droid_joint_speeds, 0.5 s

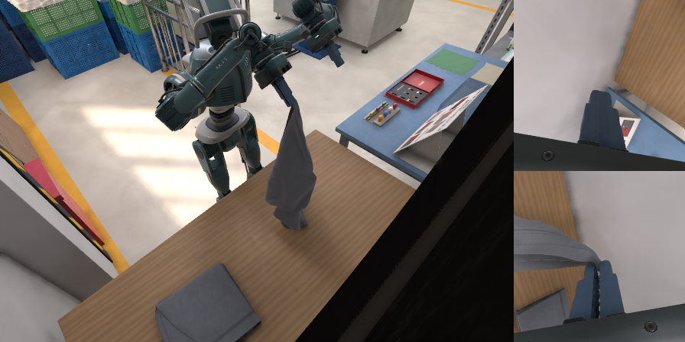R joints 120 33 -72 98 77 -101 -29, 506 -135 1425, 73 -1 -68, 68 0 73, 4. L joints 122 32 -73 98 77 -100 -27, 501 120 1430, 75 0 -66, -66 1 -75, 0. Torso joints 500. Base. Camera 937 -690 1945, -47 44 -76, 72 69 -5

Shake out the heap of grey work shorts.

[0.00, 0.00, 0.00, 0.00, 0.00, 0.00, 0.00, 0.99, 0.00, 0.00, 0.00, 0.00, 0.00, 0.00, 0.00, 0.99, 0.000, 0.000, 0.000, 0.000]
